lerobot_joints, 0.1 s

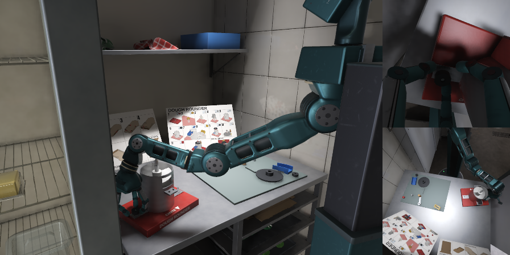R joints -62 54 52 24 -83 134, 329 526 55, 4 -13 -99, 33 -93 14, 40, tips 0 -29 153, 24 14 152, -25 14 153. Torso joints 617. Base. Camera -501 546 601, 92 -26 -29, -27 -96 -1
{"j1.pos": -61.8, "j2.pos": 53.6, "j3.pos": 51.6, "j4.pos": 23.5, "j5.pos": -83.0, "j6.pos": 134.2, "grip.pos": 27, "thumb_x.pos": 0.0, "thumb_y.pos": -28.6, "thumb_z.pos": 152.6, "index_x.pos": 24.1, "index_y.pos": 13.9, "index_z.pos": 152.2, "middle_x.pos": -24.8, "middle_y.pos": 14.3, "middle_z.pos": 152.5, "t1.pos": 617.5, "forward.pos": 0.0, "left.pos": 0.0, "turn_left.pos": 0.0}

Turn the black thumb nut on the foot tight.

{"j1.pos": -63.5, "j2.pos": 59.0, "j3.pos": 39.9, "j4.pos": 23.3, "j5.pos": -76.5, "j6.pos": 133.2, "grip.pos": 27, "thumb_x.pos": 0.0, "thumb_y.pos": -27.4, "thumb_z.pos": 152.1, "index_x.pos": 24.2, "index_y.pos": 14.1, "index_z.pos": 152.1, "middle_x.pos": -24.8, "middle_y.pos": 14.1, "middle_z.pos": 153.0, "t1.pos": 617.4, "forward.pos": 0.3, "left.pos": 0.0, "turn_left.pos": 0.0}
